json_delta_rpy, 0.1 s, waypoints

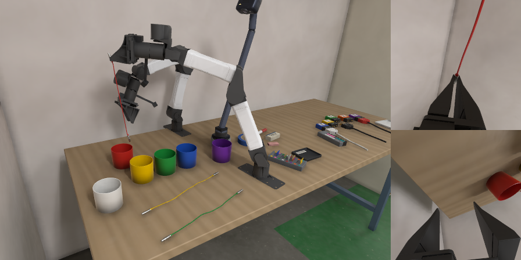R 339 -303 123, 47 8 -88, 19 96 19, 75. L 463 -135 448, 72 -69 7, 70 71 -5, 8. Camera 843 819 583, -59 -71 -39, -78 63 2

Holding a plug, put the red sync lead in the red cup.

{"right": {"position": {"x": 0.0, "y": 0.1, "z": -0.1}}, "left": {"position": {"x": 0.2, "y": 0.6, "z": -0.4}, "rotation": {"roll": 0.3, "pitch": 0.3, "yaw": 0.5}, "grip": 0.00}}
